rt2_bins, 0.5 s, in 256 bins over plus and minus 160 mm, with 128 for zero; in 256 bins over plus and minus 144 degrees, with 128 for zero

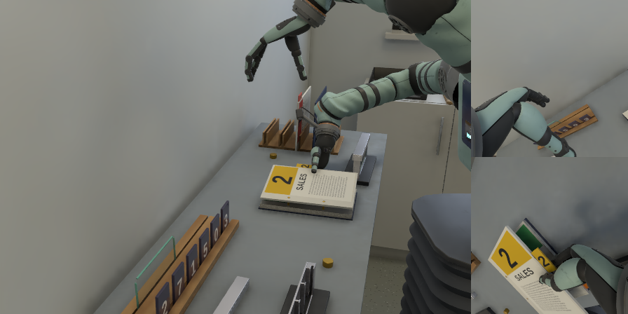R 372 -270 52, 24 96 -12, -1 -12 -99, 0, tips 14 35 104, 17 46 105, 4 46 104. L 483 -40 343, 0 0 -100, -100 0 0, 81, tips 13 10 103, 18 -89 104, 3 -90 105. Base. Camera 535 1004 571, 2 -93 -35, -100 -3 1

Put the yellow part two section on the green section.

0 129 128 125 126 128 128 254 128 128 128 128 128 128 128 128 128 128 128 128 128 128 128 0 128 128 128 128 128 128 128 128 128 128 128 128
